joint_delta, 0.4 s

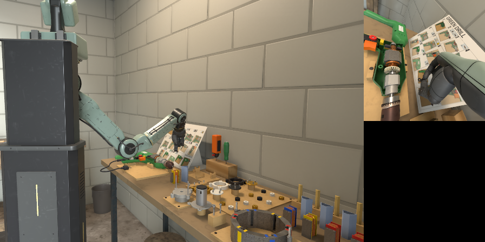R joints 60 36 86 30 -97 -44, 495 -495 107, 0 0 -100, 100 -10 0, 0, tips 22 43 129, 25 67 131, 8 53 76, -14 52 67. Torso joints 644. Base. Camera -1028 -438 431, 99 -6 -9, -6 -100 1

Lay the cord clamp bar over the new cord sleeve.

R493488522490500521500t501507496i501493496m500500501r500500500 B500500500
